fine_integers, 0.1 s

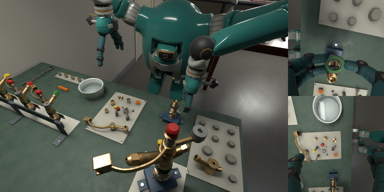R 418 -163 248, -1 0 -100, -100 -1 1, 126, tips 0 -75 146, 12 74 147, -12 74 147. L 446 179 114, 1 1 -100, 99 15 1, 28, tips 0 22 129, 12 -23 129, -12 -23 130. Base. Camera 881 174 537, -67 -27 -69, -39 92 2
41757,-16313,24831,22254,-22055,-109,12610,0,-7490,14558,1152,7363,14674,-1152,7363,14674,44569,17908,11372,20470,23798,180,2797,0,2243,12917,1151,-2263,12944,-1152,-2265,12964,0,0,0

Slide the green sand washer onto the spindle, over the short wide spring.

41762,-16324,24813,22253,-22053,-118,12610,0,-7487,14560,1152,7361,14675,-1151,7361,14675,44589,14537,11572,21861,22480,48,1310,0,1939,12796,1151,-1974,12856,-1152,-1966,12874,1,-1,0
